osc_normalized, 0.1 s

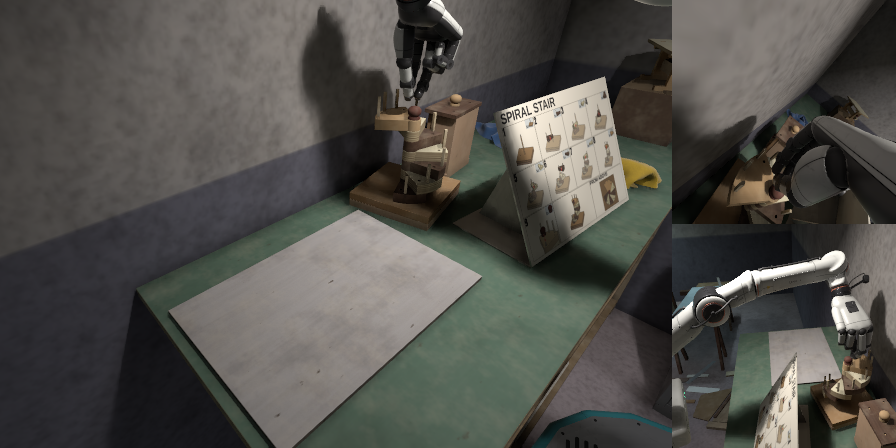R 776 -195 1111, 2 -1 -100, -14 -99 1, 0, tips 23 59 175, 33 75 177, 9 76 177, -14 61 80, -31 59 73. Base. Camera 525 634 1349, 38 -73 -56, -89 -46 -1

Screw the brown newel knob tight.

[-0.053, 0.012, 0.049, -0.010, -0.046, -0.001, 0.84, 0.000, -0.048, 0.006, 0.003, 0.041, 0.004, 0.000, 0.047, 0.003, 0.001, -0.008, 0.020, 0.000, -0.009, 0.020, 0.000, 0.000, 0.000]
